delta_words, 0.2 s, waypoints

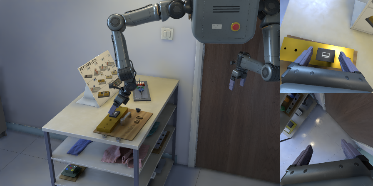R 634 933 2048, -6 99 10, 82 -1 57, 94. L -160 965 1799, -48 86 17, 33 0 95, 86. Base. Camera 1040, 0 43 90, 100 1 0

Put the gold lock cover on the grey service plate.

L down 6 away 1 B500500500
